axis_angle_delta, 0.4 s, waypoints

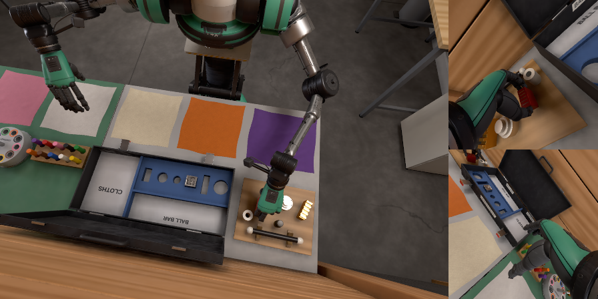R 424 -370 1060, 0 0 -100, 91 42 0, 96, tips 15 -12 123, 21 106 124, 4 106 125, -13 107 122, -28 104 102. L 654 261 852, 1 1 -100, -99 12 -1, 44, tips 15 -17 124, 24 -76 125, 7 -76 125, -9 -40 60, -21 -40 54. Base. Camera 774 134 1687, -35 -4 -94, -16 99 1

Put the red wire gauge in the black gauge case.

right position: 0.0 0.0 0.0
left position: 0.0 0.0 1.7; gripper: 2.9; thumb: 0.3 -2.9 -0.7; index: -0.2 1.5 -0.3; middle: 0.0 1.4 -0.4; ring: 0.0 -0.1 -0.3; little: 0.0 -0.1 -0.2
base: 0.0 0.0 0.0
